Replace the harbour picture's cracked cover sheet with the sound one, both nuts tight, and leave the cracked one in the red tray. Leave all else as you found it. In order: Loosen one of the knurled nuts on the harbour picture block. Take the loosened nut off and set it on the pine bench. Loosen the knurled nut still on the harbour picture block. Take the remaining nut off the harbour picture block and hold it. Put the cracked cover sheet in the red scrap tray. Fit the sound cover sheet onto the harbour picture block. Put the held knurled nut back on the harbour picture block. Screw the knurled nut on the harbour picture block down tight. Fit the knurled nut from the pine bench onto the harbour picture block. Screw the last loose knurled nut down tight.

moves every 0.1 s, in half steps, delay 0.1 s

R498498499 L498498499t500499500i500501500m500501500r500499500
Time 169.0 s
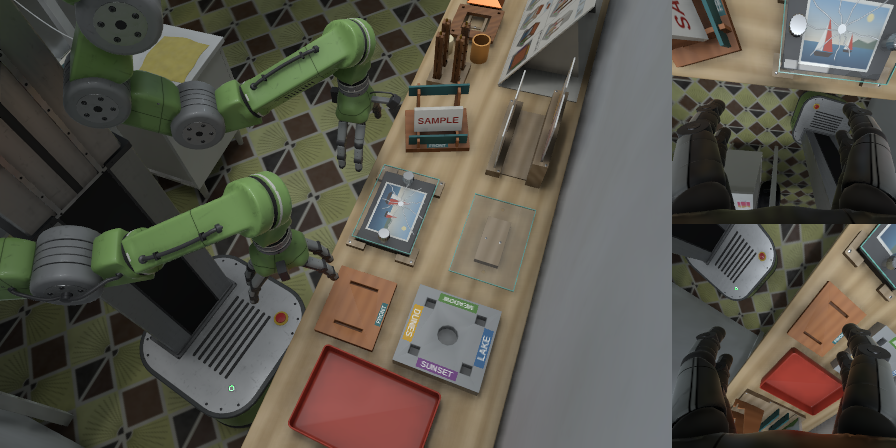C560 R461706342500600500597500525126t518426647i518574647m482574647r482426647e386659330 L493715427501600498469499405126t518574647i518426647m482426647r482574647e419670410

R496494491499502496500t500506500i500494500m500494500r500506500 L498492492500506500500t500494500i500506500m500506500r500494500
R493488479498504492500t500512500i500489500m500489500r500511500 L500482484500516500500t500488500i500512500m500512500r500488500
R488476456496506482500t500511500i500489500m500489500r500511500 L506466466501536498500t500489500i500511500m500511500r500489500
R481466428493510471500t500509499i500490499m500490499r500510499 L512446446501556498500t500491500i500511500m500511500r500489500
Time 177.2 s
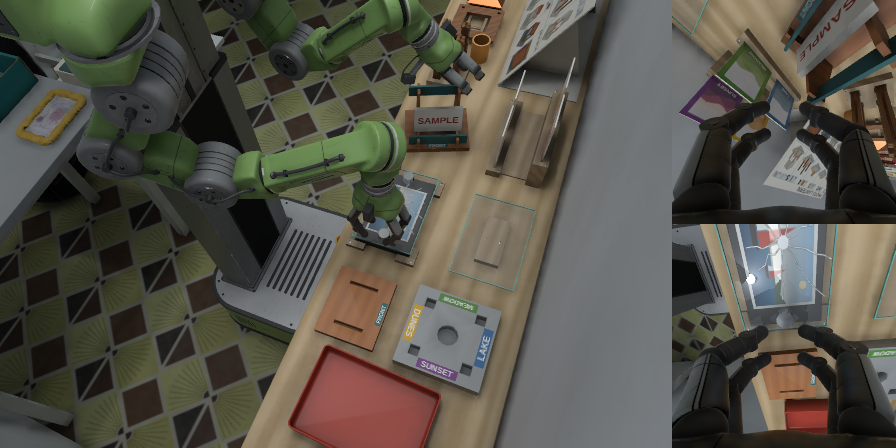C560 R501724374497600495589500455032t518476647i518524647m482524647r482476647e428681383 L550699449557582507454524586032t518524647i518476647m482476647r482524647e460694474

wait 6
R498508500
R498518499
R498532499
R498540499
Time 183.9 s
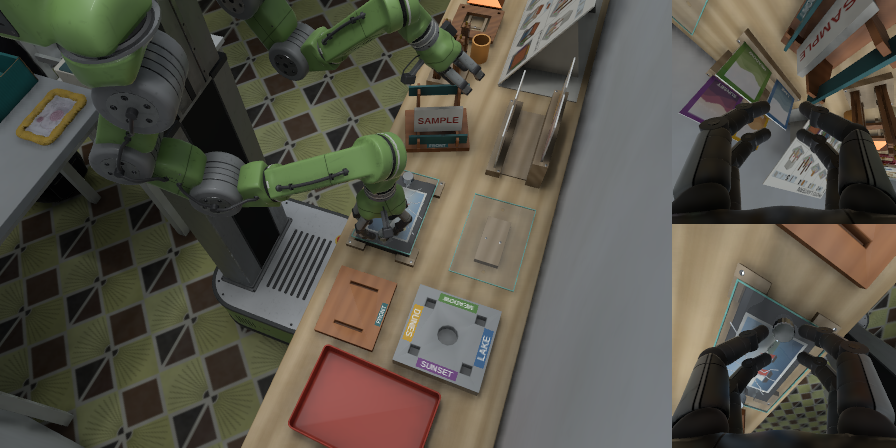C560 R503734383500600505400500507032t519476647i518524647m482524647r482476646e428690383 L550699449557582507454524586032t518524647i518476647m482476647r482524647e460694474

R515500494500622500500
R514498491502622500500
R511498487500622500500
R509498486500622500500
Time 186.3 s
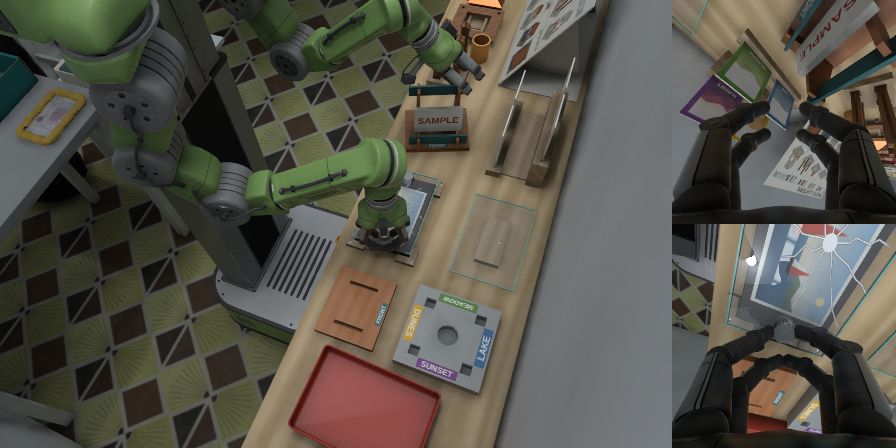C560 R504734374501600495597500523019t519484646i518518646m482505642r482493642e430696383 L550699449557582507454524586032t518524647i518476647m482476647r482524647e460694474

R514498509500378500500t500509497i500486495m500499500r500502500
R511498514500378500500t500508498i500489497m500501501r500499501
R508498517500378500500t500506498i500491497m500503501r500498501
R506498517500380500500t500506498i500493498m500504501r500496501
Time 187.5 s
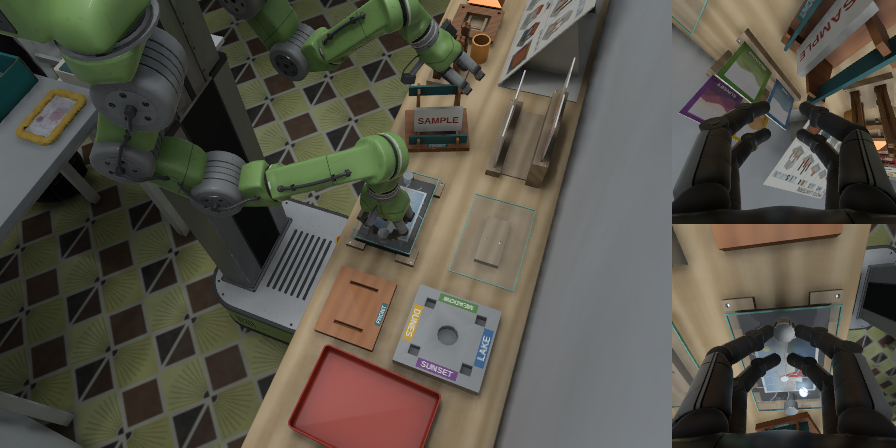C560 R504734382501600505403500524021t519482647i518519647m482511645r482488645e428687383 L550699449557582507454524586032t518524647i518476647m482476647r482524647e460694474

R479498499500378500500t500504499r500498501
R481498496500378500500t500507498i500491497m500497499r500503499
R482498492500380500500t500511496i500486495m500492497r500508497
R485500489500378500500
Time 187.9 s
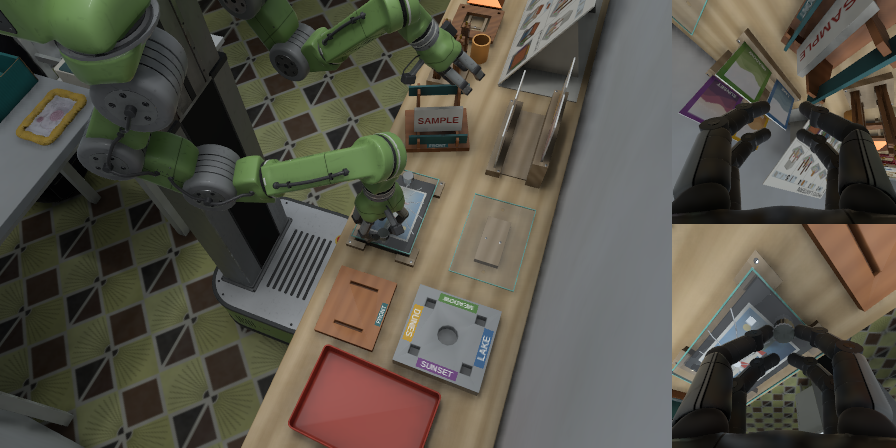C560 R500734382497600504420500440020t519482647i518518646m482509644r482490644e426682383 L550699449557582507454524586032t518524647i518476647m482476647r482524647e460694474

R486498485500378500500t500510496i500488496m500496498r500504498
R490498484500378500500t500508497i500490497m500501500r500499500
R494498483500378500500t500506498i500492498m500503501r500497501e498494500
R497498486500408500500t500503499i500496499m500501501r500499501e498504500
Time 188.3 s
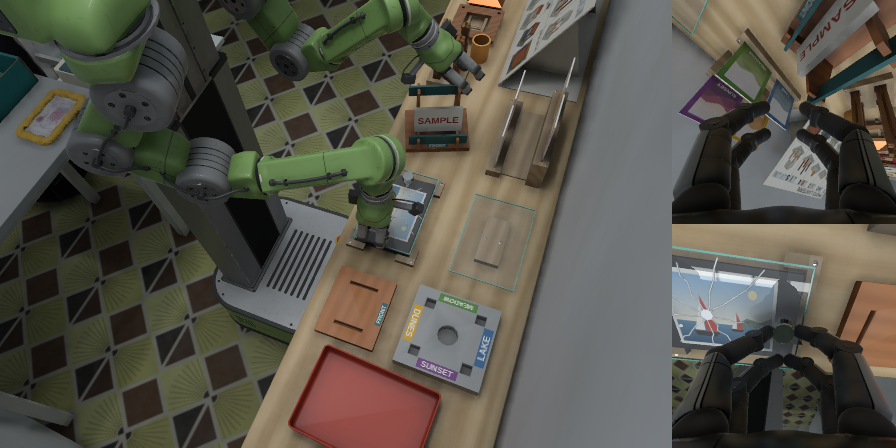C560 R498734378495600500496500400020t519482647i518518647m482507643r482491643e425678383 L550699449557582507454524586032t518524647i518476647m482476647r482524647e460694474

R498498492500452500500t499500500i500499500m500499500r500501500e498504500
R500498498500484500500t500499500i500501500m500499500r500501500e500498500
R498500500t500499500i500502500m500501500r500499500
Rt500498500m500502500r500498500
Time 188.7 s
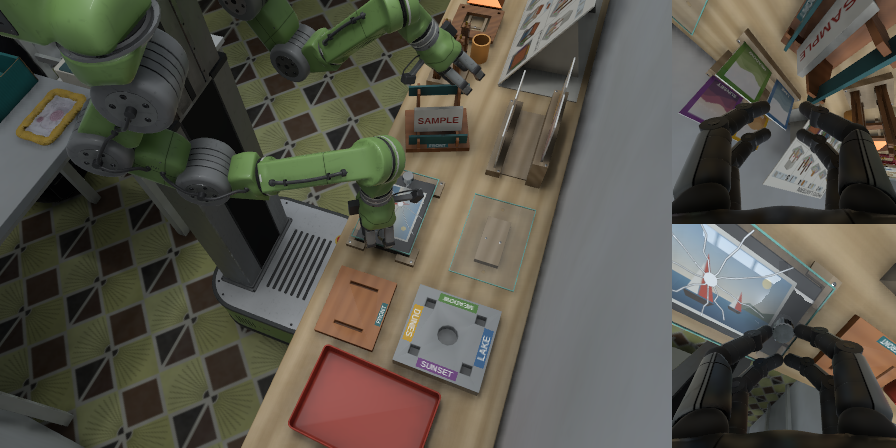C560 R498734377495600499518500402024t519480647i518520647m482507644r482491644e425678383 L550699449557582507454524586032t518524647i518476647m482476647r482524647e460694474

Rt500497500i500503500m500504500r500496500
Rt500496499i500505499m500511501r500490501
Ri500503499m500512502r500489502
Ri500501500m500511503r500491503
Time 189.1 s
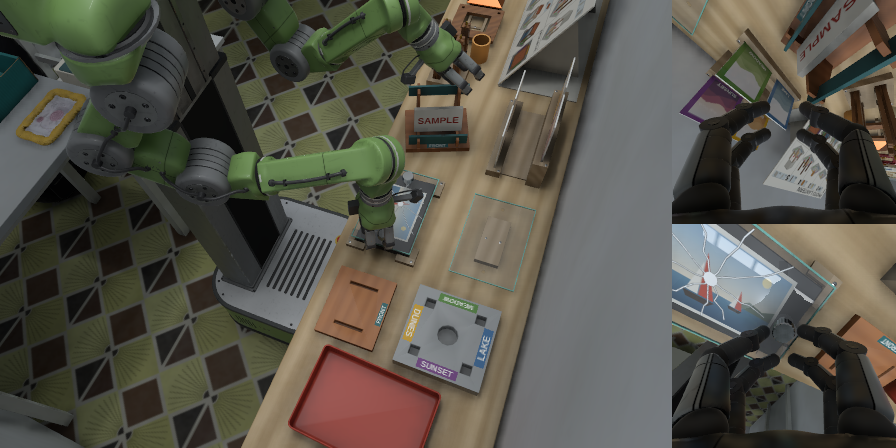C560 R498734377495600499518500402032t518476646i518524646m482516644r482483645e425678383 L550699449557582507454524586032t518524647i518476647m482476647r482524647e460694474

Rm500507502r500494502
R499498504500530500500
R498498511500576500500r500498500
R502500516500608498500m500501500
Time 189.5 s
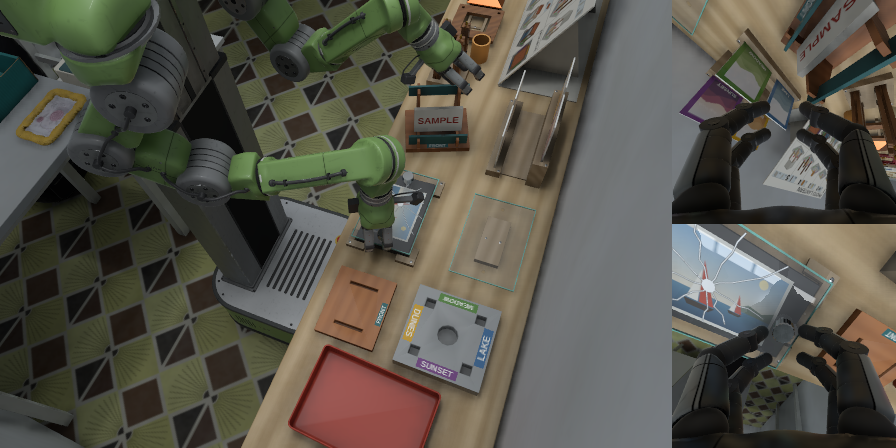C560 R498734378495600500493500400032t518476646i518524647m482523646r482477647e425680383 L550699449557582507454524586032t518524647i518476647m482476647r482524647e460694474

R504500518500616498500
R508498517500618500500m500501500
R509498514500618500500
R512500509500618500500
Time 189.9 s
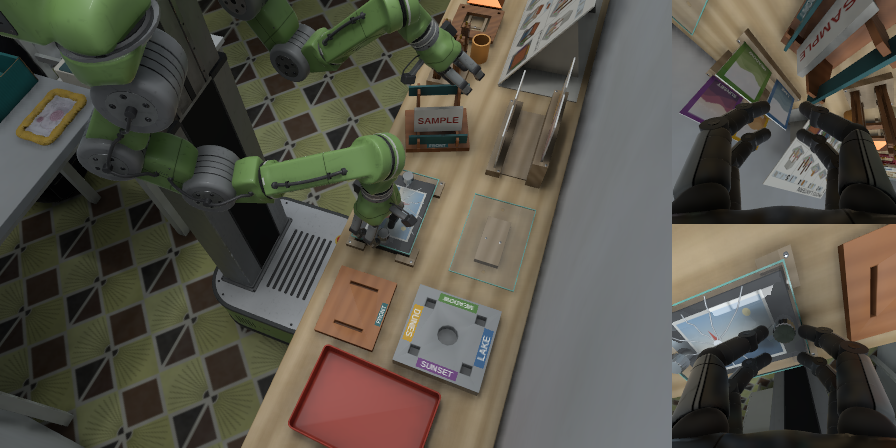C560 R500734382497600504420500440032t518476646i518524647m482524646r482476646e426685383 L550699449557582507454524586032t518524647i518476647m482476647r482524647e460694474

R513500505502618500500
R515498503502618500500
R516498500500618500500
R516500496500618500500
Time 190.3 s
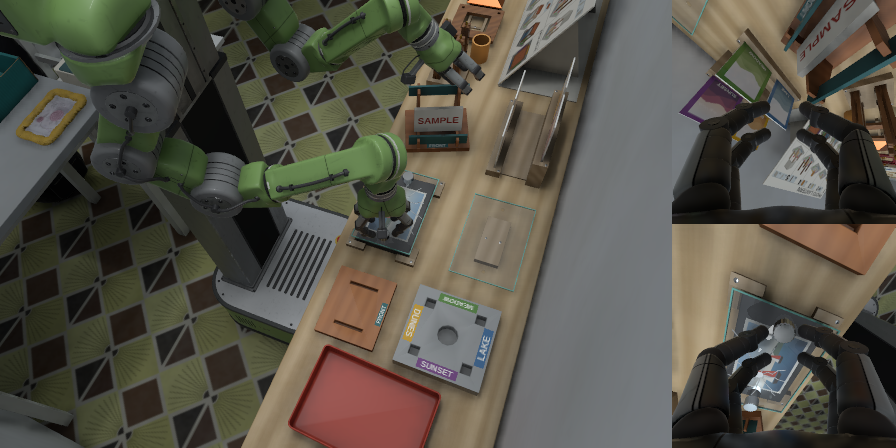C560 R504734382501600505402500522032t518476646i518524647m482524646r482476646e428690383 L550699449557582507454524586032t518524647i518476647m482476647r482524647e460694474

R513500493500618500500
R512500489500618500500
R509498486500618500500
R505498485500618500500
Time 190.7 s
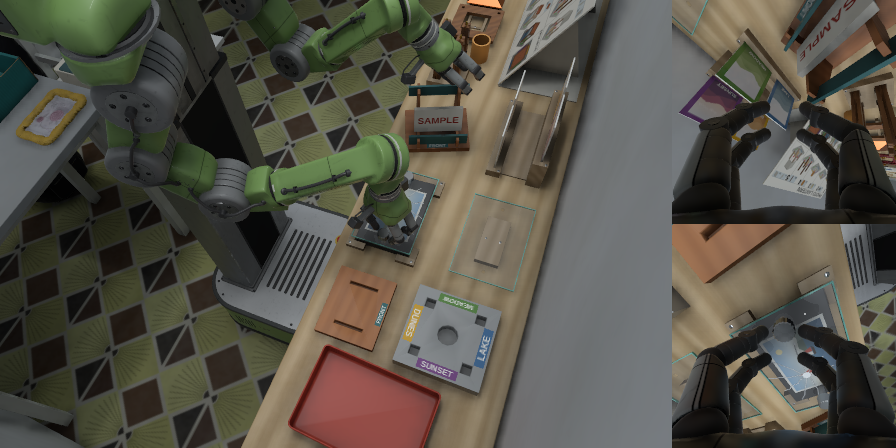C560 R507734380505600502453500588032t518476646i518524647m482524646r482476646e430694383 L550699449557582507454524586032t518524647i518476647m482476647r482524647e460694474

R501500485500618500500
R498500484500618500500
R496498482500618500500
R492498483500618500500
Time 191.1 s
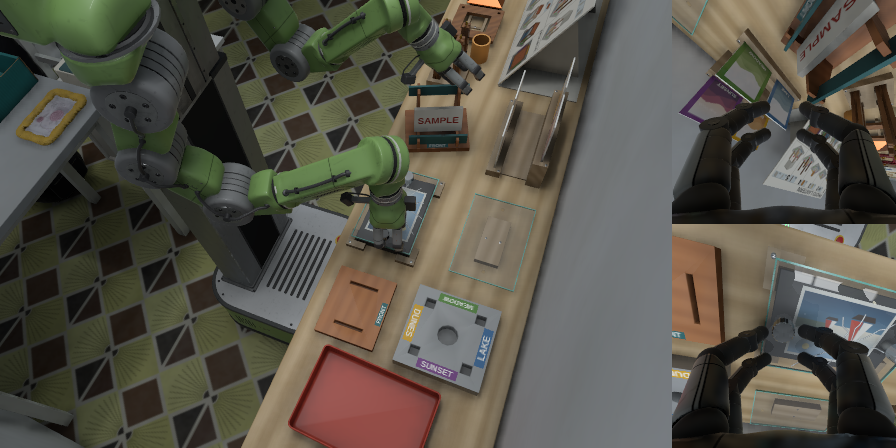C560 R507734376505600498536500593032t518476646i518524647m482524646r482476646e431697383 L550699449557582507454524586032t518524647i518476647m482476647r482524647e460694474

R489500486500618500500e502504500
R485500489500618500500
R482500492500618500500
R481498496500618500500
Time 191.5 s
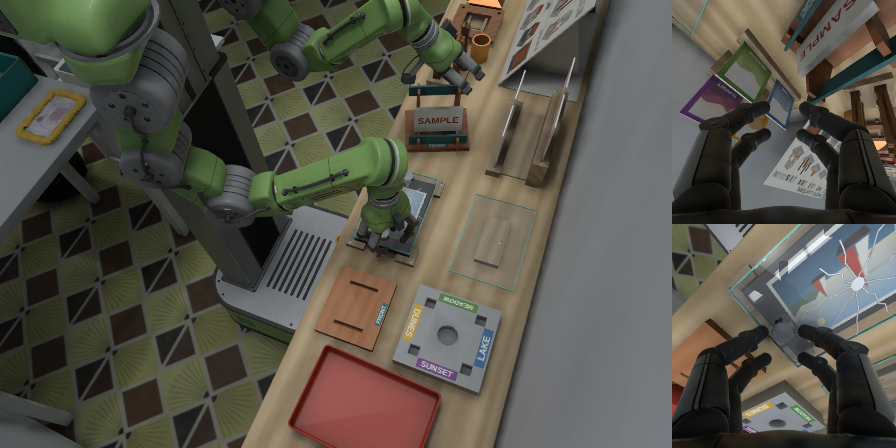C560 R504734374502600495594500533032t518476646i518524647m482524646r482476646e431699383 L550699449557582507454524586032t518524647i518476647m482476647r482524647e460694474

R481500498500618500500i500499500
R482500502500616500500t500504500i500495500m500495500r500505500
R483500506500616500500
R485498507500588500500t500504500i500495500
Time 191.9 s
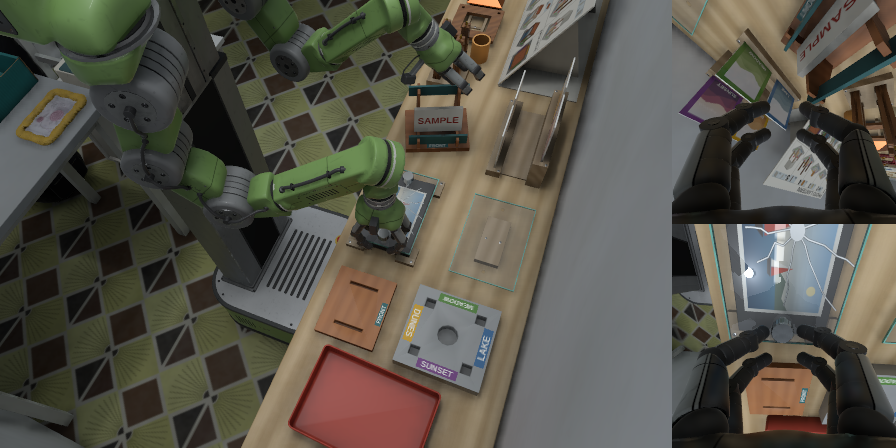C560 R501734374498600495587500450026t518479646i518520647m482521646r482480646e430698383 L550699449557582507454524586032t518524647i518476647m482476647r482524647e460694474

R493498504500542500500t500504500i500496500m500495500r500504500
Rt500504500
Rt500509497i500484494m500485495r500515495
Rt500519491i500471485m500473486r500527486
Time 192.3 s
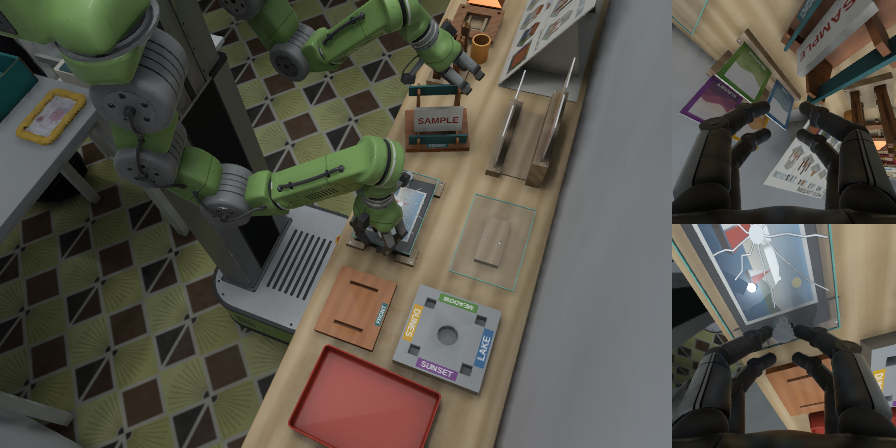C560 R500734375497600496576500435020t518481647i518517647m482514646r482486646e430697383 L550699449557582507454524586032t518524647i518476647m482476647r482524647e460694474

R501500498500470500500t500522489i500468482m500473484r500528484e496488501 Le500502500
R509498494500422500500t500518491i500473486m500486492r500514492
R513496495500388500500t500518493i500473488m500487494r500514494
R516496498501380498500i500474489m500488495r500513495
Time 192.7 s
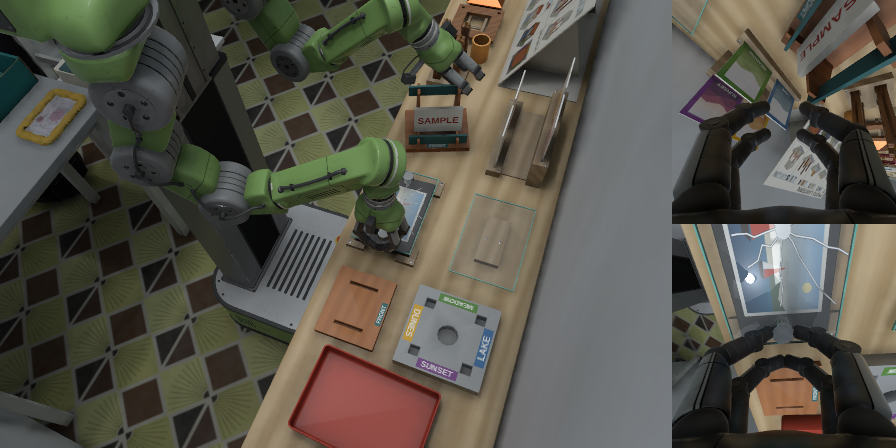C560 R502734374498600495597500477018t519482646i518516646m482505641r482495642e430695383 L550699449557582507454524586032t518524647i518476647m482476647r482524647e460694474

R517496502501378498500
R515498505500378500500t500516494i500476490m500489495r500511495
R514498509500378500500t500514494i500479491m500491496r500508496
R511498512500378500500t500511496i500483493m500495498r500504498
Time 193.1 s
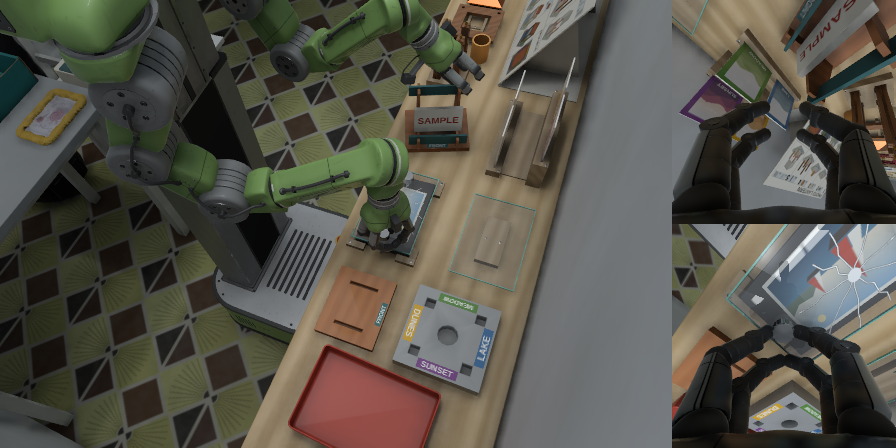C560 R506734375503600496579500561018t519482646i518516646m482506642r482495642e430693383 L550699449557582507454524586032t518524647i518476647m482476647r482524647e460694474

R507496515500378498500t499509497i500486495m500498500r500502500
R506496517500378498500t499508497i500488496m500499500r500501500
R502498518500380500500t500507497i500489496m500501500r500499500
R498498517500378500500t500506498i500491497m500502501r500498501
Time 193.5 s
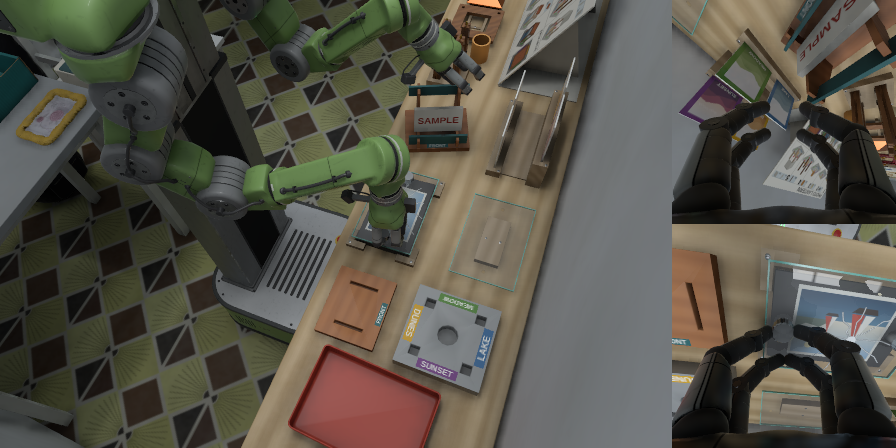C560 R507734378505600500502500600019t518482646i518517647m482507643r482493643e430691383 L550699449557582507454524586032t518524647i518476647m482476647r482524647e460694474

R494498518500378500500t500505498i500492497m500503501r500497501
R490498517500378500500t500506498i500491497m500501500r500498500
R487498513500378500500i500490497r500499500
R484498510500378500500t500507498i500489496m500498499r500502499
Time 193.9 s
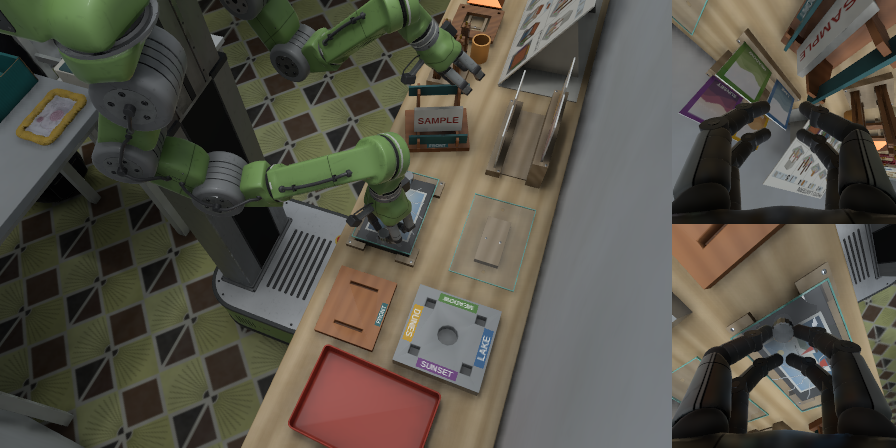C560 R506734381503600504424500565020t519482646i518517647m482509644r482491644e428687383 L550699449557582507454524586032t518524647i518476647m482476647r482524647e460694474

R481498508500378500500t500509497i500486495m500496498r500504498
R481498505500378500500i500485495r500505498
R480498501500378500500i500486495m500497499r500503499
R481498496500378500500i500487495m500499500r500502500
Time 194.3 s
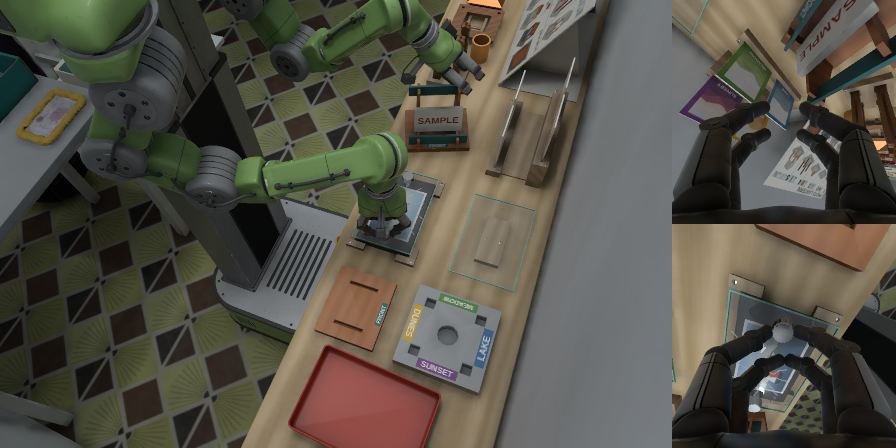C560 R502734382499600505402500482019t519482646i518517647m482507643r482493643e427683383 L550699449557582507454524586032t518524647i518476647m482476647r482524647e460694474

R482498492500378500500
R485498489500378500500t499508497i500489496m500500501r500501500
R487498487500378500500t499507497i501490496m500501500r500499500
R491498486500378500500t500506498i501491497m500501500r500498500e496494501
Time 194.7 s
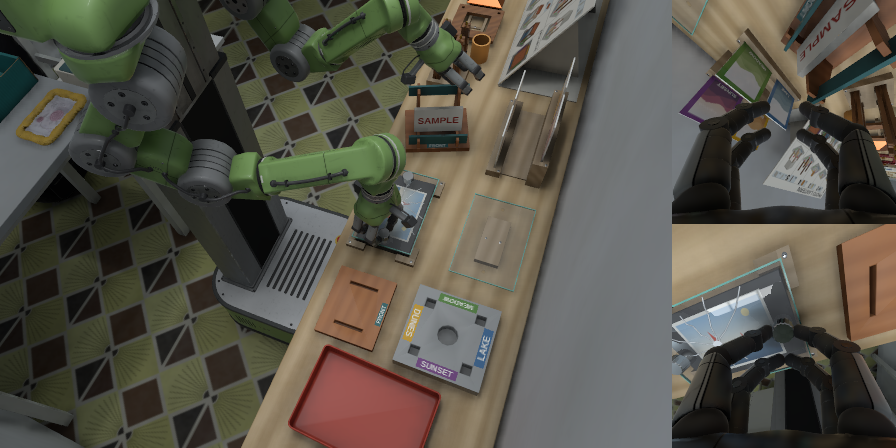C560 R499734380495600502452500412020t518482646i518517647m482508644r482493643e425678383 L550699449557582507454524586032t518524647i518476647m482476647r482524647e460694474

R493498489500406500500t500503499i500495499r500499500
R497498495500452500500t501500500i500499500m500499500r500501500
R498498499500484500500t500499500i500501500m500501500r500501500
Rt500498500i500501499m500502500r500499500
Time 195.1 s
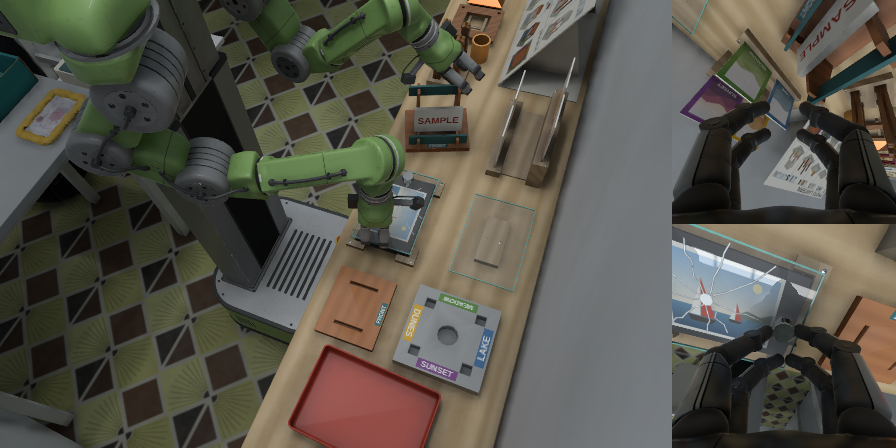C560 R498734378495600500494500400022t519481647i518519647m482508643r482493644e425678383 L550699449557582507454524586032t518524647i518476647m482476647r482524647e461695473

Rt500498500i500502499m500503500r500497500
Rt500497500i500503500m500504500r500496500
Rt500496500i500505500m500510502r500488502
Rt500498500i500504500m500511502r500488502
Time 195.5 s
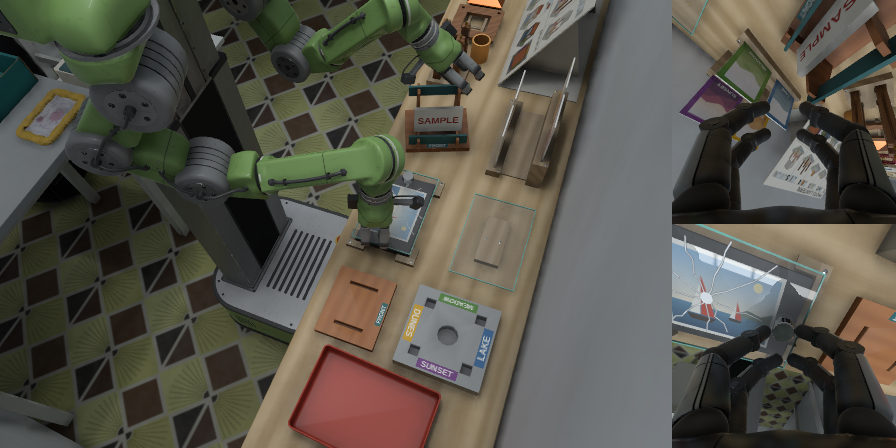C560 R498734378495600500494500400029t519477647i518522647m482513644r482488644e425678383 L550699449557582507454524586032t518524647i518476647m482476647r482524647e461695473

R499500502500514500500m500509502r500490502
R500500510500560500500m500506502r500494502
R504500516500602498500
R507500515500620498500r500498501
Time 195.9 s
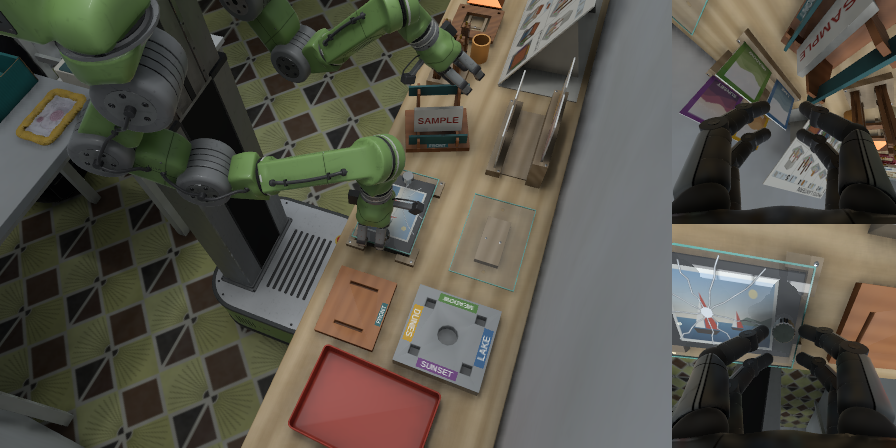C560 R499734380496600502456500410032t519476647i518524647m482523647r482477647e425680383 L550699449557582507454524586032t518524647i518476647m482476647r482524647e461695473

R509500514500622500500m500501500
R513498511500622500500r500499500
R516498507500622500500
R517500502502622500500
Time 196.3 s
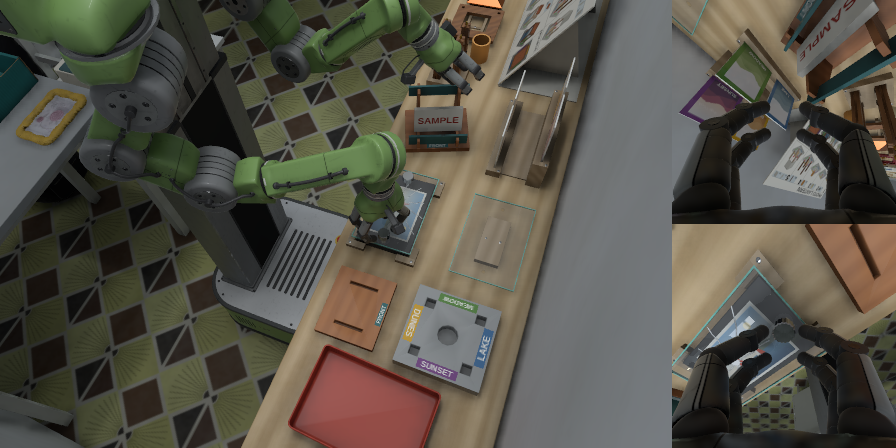C560 R502734382499600505403500477032t519476647i518524647m482524647r482476647e427685383 L550699449557582507454524586032t518524647i518476647m482476647r482524647e461695473

R515500501502622500500
R516500496500624500500
R515498493500624500500
R511498487500622500500
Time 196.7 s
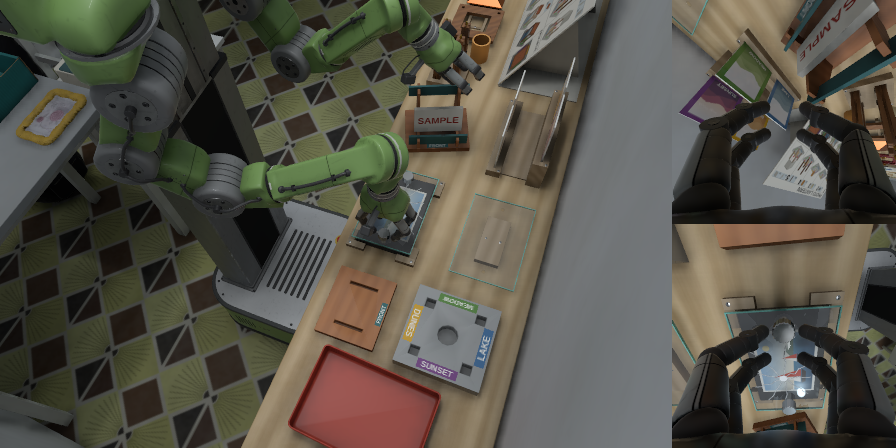C560 R506734382503600504422500562032t519476647i518524647m482524647r482476647e429691383 L550699449557582507454524586032t518524647i518476647m482476647r482524647e461695473

R509500486500622500500
R505500485500622500500
R502498483500622500500
R498498482500622500500
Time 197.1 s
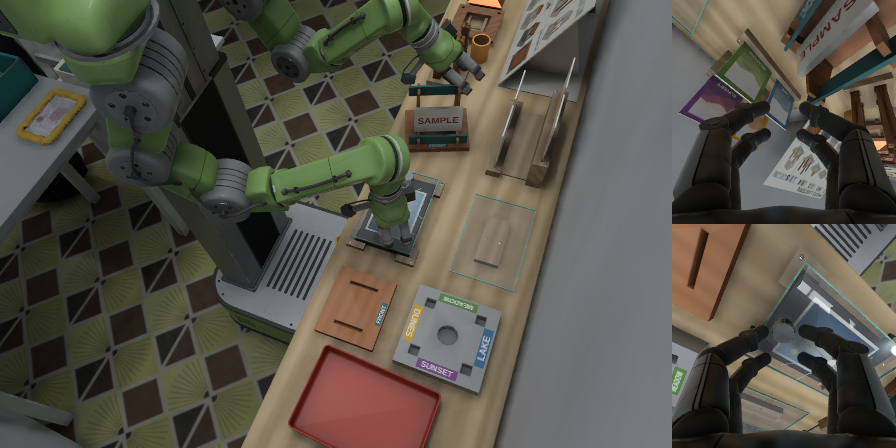C560 R507734378505600500499500600032t519476647i518524647m482524647r482476647e431694383 L550699449557582507454524586032t518524647i518476647m482476647r482524647e461695473

R494500483500622500500
R488500484500622500500
R487498487500622500500
R483500490500622500500e500504500
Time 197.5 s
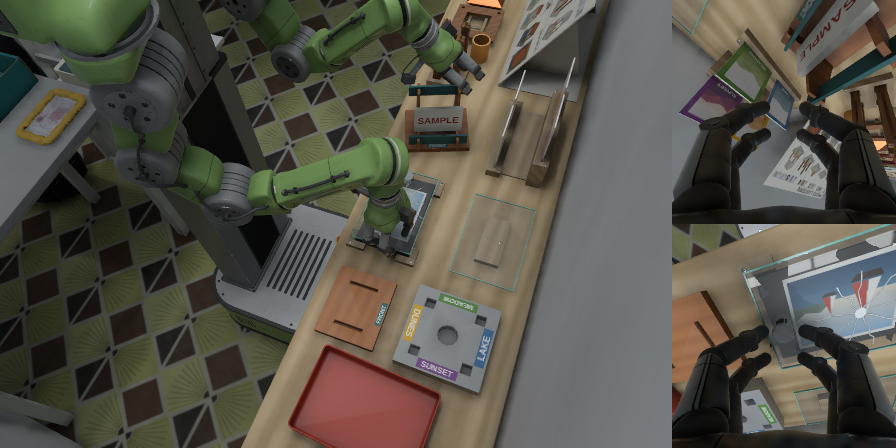C560 R506734375504600496577500564032t519476647i518524647m482524647r482476647e431697383 L550699449557582507454524586032t518524647i518476647m482476647r482524647e460695473

R482500494500622500500e494492499 Le500502500
R481500496500622500500
R482500500500622500500t499504500i500496500m500496500r500504500
R481500505500624500500t499505500i500495500m500495500r500506500
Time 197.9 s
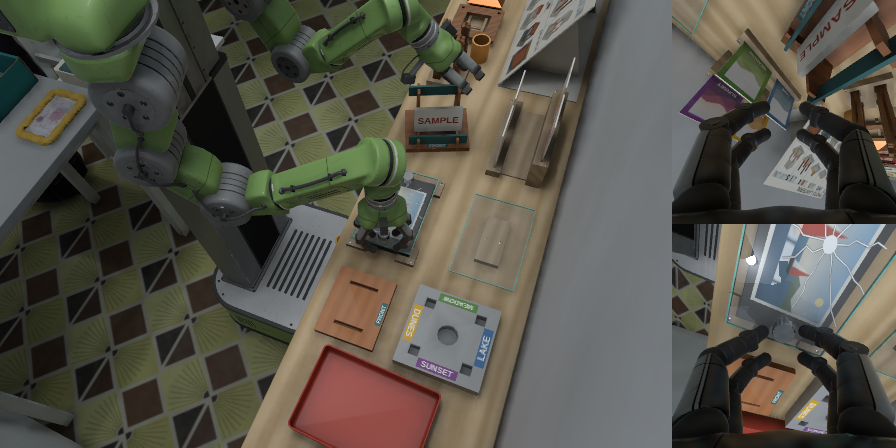C560 R502734374499600495598500480030t519477647i518524647m482523647r482477647e430697383 L550699449557582507454524586032t518524647i518476647m482476647r482524647e461695473

R483498508500608500500t500505500i500495500m500495500
R491498506500562500500t500504500i500495500m500495500r500505500
R497500503500520500500t500505498i500492497m500492497r500508497
Rt500513494i500481492m500482492r500518492
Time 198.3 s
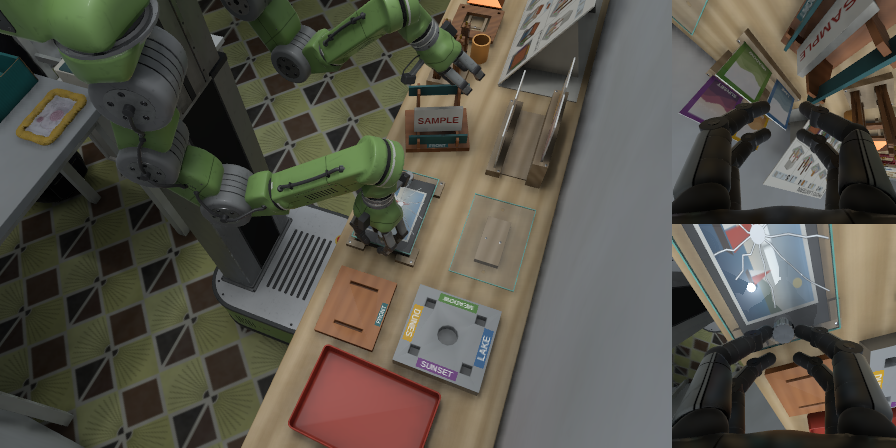C560 R500734375497600496576500435021t518482647i518518647m482516646r482484646e430698383 L550699449557582507454524586032t518524647i518476647m482476647r482524647e461695473

R498498500500500500500t500519491i500474487m500476488r500524487
Rt500517493i500476489m500483492r500517492
Rt500517493i500476489m500488495
Ri500477490r500511495
Rt500515494i500478491m500490496r500510496
Rt500514495i500479492m500492497r500509497
